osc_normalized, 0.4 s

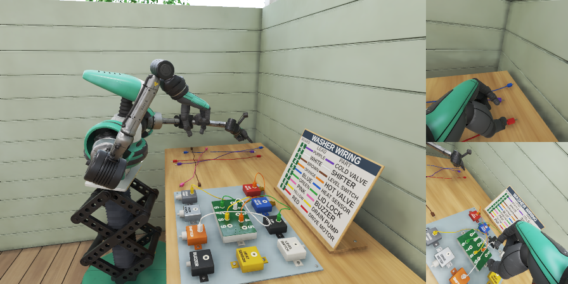R 417 -388 378, 1 0 -100, 85 52 1, 15, tips 15 26 125, 15 68 125, 7 44 74, -10 40 66, -21 39 59. L 708 304 121, 70 9 -71, 13 -99 0, 15, tips 15 -25 124, 15 -68 125, 7 -43 74, -10 -40 66, -21 -40 59. Base. Camera 465 -1147 594, 1 95 -32, 100 -1 0

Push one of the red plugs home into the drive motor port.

[0.000, 0.000, 0.000, 0.000, 0.000, 0.000, 0.68, 0.000, 0.000, 0.000, 0.000, 0.000, 0.000, 0.000, 0.000, 0.000, 0.000, 0.000, 0.000, 0.000, 0.000, 0.000, 0.057, 0.005, -0.331, 0.010, -0.008, 0.002, 0.68, 0.000, 0.000, 0.000, 0.000, 0.000, 0.000, 0.000, 0.000, 0.000, 0.000, 0.000, 0.000, 0.000, 0.000, 0.000, 0.000, 0.000, 0.000]
